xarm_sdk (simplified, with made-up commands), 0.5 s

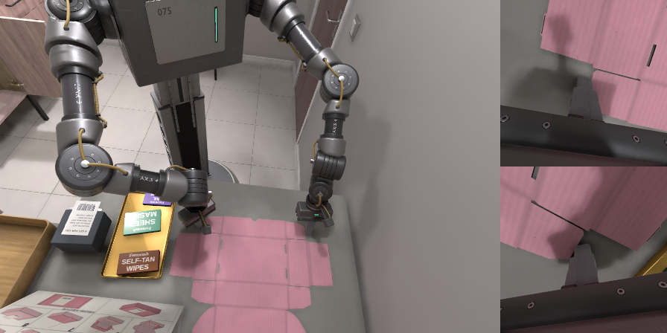R 467 -150 12, -1 -1 -100, 18 -98 1, 0. L 670 179 15, 31 -15 -94, -50 -87 -3, 0. Base. Camera 832 -241 874, -47 35 -81, 49 87 9
right.set_servo_cartesian([467.5, -149.5, 12.2, 179.3, 0.4, 10.6])
right.set_gripper_position(0)
left.set_servo_cartesian([669.5, 178.7, 14.8, -178.4, -19.8, -30.2])
left.set_gripper_position(0)
base.move(0.0, 0.0, 0.0)

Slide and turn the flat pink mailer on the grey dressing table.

right.set_servo_cartesian([466.3, -168.2, 12.0, 179.2, 0.5, 14.6])
left.set_servo_cartesian([592.5, 189.7, 13.5, -179.0, -15.6, -17.9])
base.move(-0.1, 0.0, 0.0)
